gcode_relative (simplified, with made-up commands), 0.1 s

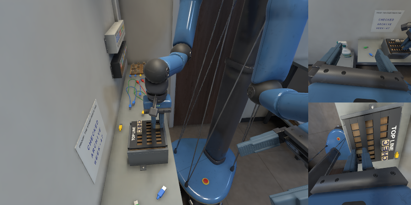R 438 117 127, 0 0 -100, 93 -36 0, 17. L 402 455 292, 84 -33 -42, -43 -89 -16, 94. Base. Camera 620 515 552, -32 -74 -59, -91 42 -3

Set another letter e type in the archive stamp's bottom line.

T1 G91 G1 X0.1 Y0.0 Z-2.8 A0.0 B0.0 C0.0 S13.2
